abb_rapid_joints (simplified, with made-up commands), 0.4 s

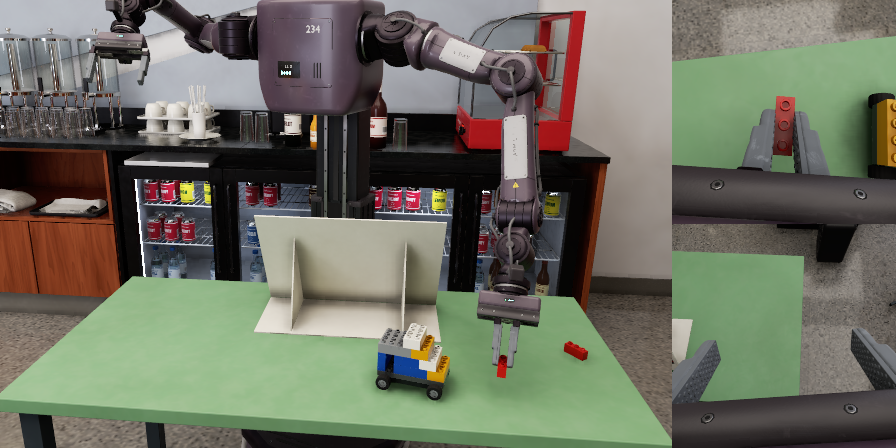R joints 90 128 -61 136 -66 28 -95, 345 -393 546, 60 27 -75, 46 -89 4, 110. L joints 43 74 -110 69 12 0 -78, 424 579 78, 60 8 -80, 13 -99 0, 14. Torso joints 860. Base. Camera 1428 721 633, -86 -42 -29, -44 90 1
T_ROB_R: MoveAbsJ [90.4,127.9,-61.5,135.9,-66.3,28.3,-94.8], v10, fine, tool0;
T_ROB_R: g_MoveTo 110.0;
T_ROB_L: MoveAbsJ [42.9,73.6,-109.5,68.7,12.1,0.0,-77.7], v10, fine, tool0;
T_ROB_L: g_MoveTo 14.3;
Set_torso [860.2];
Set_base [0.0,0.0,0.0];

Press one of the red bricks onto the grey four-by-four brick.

T_ROB_R: MoveAbsJ [90.3,127.8,-61.5,135.8,-66.3,28.3,-94.7], v10, fine, tool0;
T_ROB_L: MoveAbsJ [47.1,79.3,-102.6,90.4,-1.2,-29.4,-62.5], v300, fine, tool0;
T_ROB_L: g_MoveTo 7.3;
